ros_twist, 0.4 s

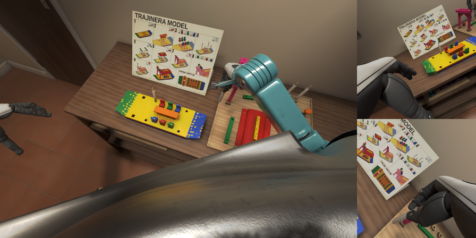R 389 -293 212, 4 -2 -100, 92 -38 4, 3, tips 16 38 125, 22 55 125, 4 56 126. L 375 326 263, -16 -25 -96, -84 54 0, 96, tips 15 12 123, 21 -106 124, 4 -106 125. Base. Head -17 63. Camera 87 -19 681, 43 -13 -89, -30 -96 0

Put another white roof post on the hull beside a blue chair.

right_twist: {linear: {x: 0.070, y: 0.216, z: -0.030}, angular: {x: 0.01, y: -0.01, z: -0.01}}
right_gripper: {position: 0.000}
right_thumb: {thumb_x: 0.000, thumb_y: 0.000, thumb_z: 0.000}
right_index: {index_x: 0.000, index_y: 0.000, index_z: 0.000}
right_middle: {middle_x: 0.000, middle_y: 0.000, middle_z: 0.000}
left_twist: {linear: {x: 0.000, y: 0.000, z: 0.000}, angular: {x: 0.00, y: 0.00, z: 0.00}}
left_gripper: {position: 0.096}
left_thumb: {thumb_x: 0.000, thumb_y: 0.000, thumb_z: 0.000}
left_index: {index_x: 0.000, index_y: 0.000, index_z: 0.000}
left_middle: {middle_x: 0.000, middle_y: 0.000, middle_z: 0.000}
cmd_vel: {linear: {x: 0.000, y: 0.000}, angular: {z: 0.000}}
head: {pan: 0.00, tilt: 0.00}
